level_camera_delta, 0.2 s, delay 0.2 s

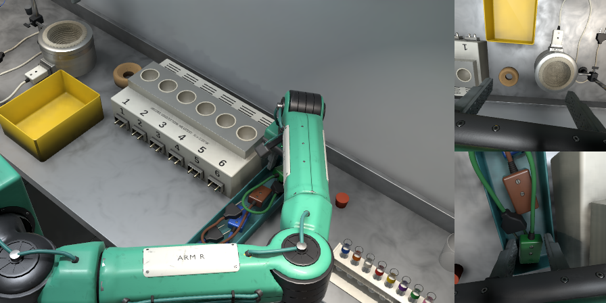R 138 1003 838, -11 99 8, -77 -14 63, 41. L -369 750 1167, 0 100 0, -70 0 71, 110. Camera 1869, 1 75 67, 100 -2 0

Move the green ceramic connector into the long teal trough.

R493427491500500500534 L500500500500500500500
